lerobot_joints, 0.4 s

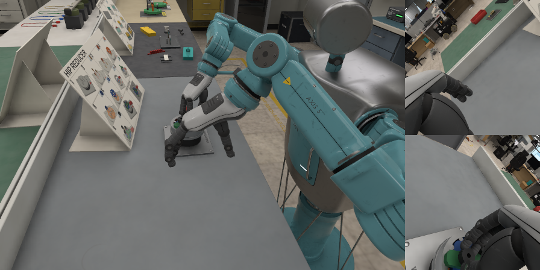R joints 126 43 -93 123 78 -67 53, 506 -85 947, 0 1 -100, 85 53 1, 12, tips 9 33 124, 25 59 125, 8 62 126. L joints 125 52 -72 111 81 -97 56, 540 232 1061, 1 0 -100, -100 0 -1, 96, tips 15 12 123, 21 -106 124, 4 -106 125. Torso joints 154. Base. Camera 620 642 1409, -16 -80 -58, -99 17 3
{"right_j1.pos": 125.5, "right_j2.pos": 42.6, "right_j3.pos": -92.8, "right_j4.pos": 122.5, "right_j5.pos": 78.4, "right_j6.pos": -66.5, "right_j7.pos": 53.5, "right_grip.pos": 13, "right_thumb_x.pos": 9.0, "right_thumb_y.pos": 33.0, "right_thumb_z.pos": 123.8, "right_index_x.pos": 25.3, "right_index_y.pos": 58.9, "right_index_z.pos": 124.7, "right_middle_x.pos": 7.5, "right_middle_y.pos": 61.8, "right_middle_z.pos": 125.6, "left_j1.pos": 124.8, "left_j2.pos": 52.2, "left_j3.pos": -71.6, "left_j4.pos": 111.0, "left_j5.pos": 80.5, "left_j6.pos": -97.2, "left_j7.pos": 56.5, "left_grip.pos": 100, "left_thumb_x.pos": 15.2, "left_thumb_y.pos": 12.0, "left_thumb_z.pos": 123.1, "left_index_x.pos": 21.2, "left_index_y.pos": -105.7, "left_index_z.pos": 124.2, "left_middle_x.pos": 4.1, "left_middle_y.pos": -106.2, "left_middle_z.pos": 125.3, "t1.pos": 153.6, "forward.pos": 0.0, "left.pos": 0.0, "turn_left.pos": 0.0}

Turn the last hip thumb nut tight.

{"right_j1.pos": 125.6, "right_j2.pos": 42.4, "right_j3.pos": -92.9, "right_j4.pos": 122.3, "right_j5.pos": 78.4, "right_j6.pos": -66.9, "right_j7.pos": 54.2, "right_grip.pos": 19, "right_thumb_x.pos": 9.0, "right_thumb_y.pos": 29.6, "right_thumb_z.pos": 123.9, "right_index_x.pos": 25.7, "right_index_y.pos": 61.9, "right_index_z.pos": 125.0, "right_middle_x.pos": 7.6, "right_middle_y.pos": 65.1, "right_middle_z.pos": 125.9, "left_j1.pos": 124.8, "left_j2.pos": 52.3, "left_j3.pos": -71.6, "left_j4.pos": 111.0, "left_j5.pos": 80.5, "left_j6.pos": -97.2, "left_j7.pos": 56.4, "left_grip.pos": 100, "left_thumb_x.pos": 15.2, "left_thumb_y.pos": 12.0, "left_thumb_z.pos": 123.1, "left_index_x.pos": 21.2, "left_index_y.pos": -105.7, "left_index_z.pos": 124.2, "left_middle_x.pos": 4.1, "left_middle_y.pos": -106.2, "left_middle_z.pos": 125.3, "t1.pos": 153.6, "forward.pos": -0.1, "left.pos": 0.0, "turn_left.pos": 0.0}
